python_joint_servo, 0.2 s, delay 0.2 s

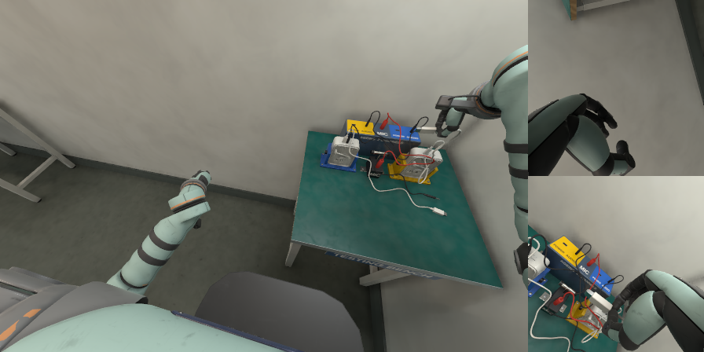R joints 51 43 -9 106 84 -138 88, 551 -292 1066, -1 -6 -100, 98 -19 1, 0, tips 14 32 91, 16 44 92, 5 37 55. L joints -3 24 -15 132 1 -91 2, 401 340 879, 27 82 -51, -91 38 14, 12, tips 14 -22 90, 14 -57 92, 5 -36 62. Torso joints 264. Base. Head 14 49. Camera 121 18 1381, 56 16 -81, 24 -97 -2
right.servo_j([0.890, 0.750, -0.162, 1.846, 1.474, -2.417, 1.536])
right.gripper.move(0.000)
right.move_thumb(0.014, 0.032, 0.091)
right.move_index(0.016, 0.044, 0.092)
right.move_middle(0.005, 0.037, 0.055)
left.servo_j([-0.056, 0.421, -0.255, 2.296, 0.010, -1.589, 0.036])
left.gripper.move(0.012)
left.move_thumb(0.014, -0.022, 0.090)
left.move_index(0.014, -0.057, 0.092)
left.move_middle(0.005, -0.036, 0.062)
torso.move(0.264)
base.move(0.000, 0.000, 0.000)
head.move(0.239, 0.850)

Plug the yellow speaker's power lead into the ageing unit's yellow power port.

right.servo_j([0.900, 0.755, -0.167, 1.840, 1.487, -2.429, 1.543])
right.move_thumb(0.017, 0.049, 0.080)
right.move_index(0.020, 0.028, 0.079)
right.move_middle(0.005, 0.038, 0.054)
